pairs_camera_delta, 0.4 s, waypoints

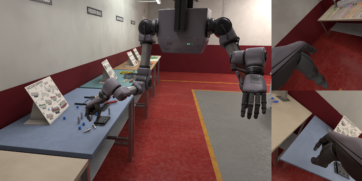R -233 159 1258, -1 97 24, -96 -8 25, 12, tips 15 27 125, 22 66 125, 5 44 74, -11 40 66, -27 37 60. L 425 75 872, -1 97 24, 42 -22 88, 96, tips 15 12 123, 26 -105 124, 5 -106 125, -16 -106 122, -40 -102 103. Base. Camera 615, 1 -97 -24

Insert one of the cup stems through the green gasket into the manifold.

R: position x=-9 y=+1 z=+75 rotation rx=+19.4 ry=-10.6 rz=-1.6 grip=-1 thumb thumb_x=+0 thumb_y=-1 thumb_z=+0 index index_x=+0 index_y=+0 index_z=+0 middle middle_x=+0 middle_y=-1 middle_z=+0 ring ring_x=+0 ring_y=+0 ring_z=+0 little little_x=+0 little_y=-1 little_z=+0 | L: position x=+0 y=+0 z=+0 index index_x=+0 index_y=+0 index_z=+0 middle middle_x=+0 middle_y=+0 middle_z=+0 | base forward=+0 left=+0 turn_left=+0.0
